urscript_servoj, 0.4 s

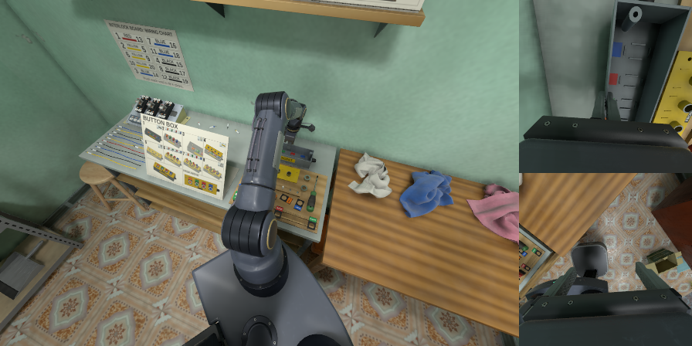R joints 3 2 15 97 -20 86 14, 375 -240 1176, 0 0 -100, 0 -100 0, 110. L joints 41 57 1 55 -19 57 -82, 491 575 820, -2 -1 -100, -77 -64 2, 3. Torso joints 556. Base. Head 60 55. Camera 9 63 1559, 29 49 -82, 86 -50 0
servoj([0.0488, 0.0349, 0.2575, 1.6953, -0.3521, 1.4924, 0.2525]) # right
rq_move(0) # right
servoj([0.7208, 0.9894, 0.0183, 0.9626, -0.3345, 0.9993, -1.4311]) # left
rq_move(248) # left
set_torso([0.556])
set_base([0.000, 0.000, 0.0000])
set_head([1.0428, 0.9639])

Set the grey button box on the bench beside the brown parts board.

servoj([0.7213, 0.9921, 0.0189, 0.9563, -0.3333, 1.0090, -1.4329]) # left
rq_move(200) # left
